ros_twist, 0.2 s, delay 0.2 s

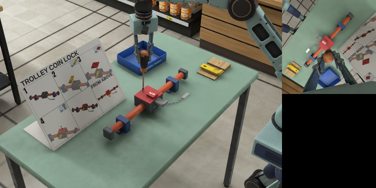R 618 145 1117, 0 0 -100, 54 84 0, 31. Base. Camera -248 1197 2025, 50 -60 -63, -77 -64 -1

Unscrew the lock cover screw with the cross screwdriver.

twist: {linear: {x: 0.012, y: 0.004, z: 0.001}, angular: {x: 0.00, y: -0.01, z: -2.15}}
gripper: {position: 0.022}
cmd_vel: {linear: {x: 0.000, y: 0.000}, angular: {z: 0.00}}
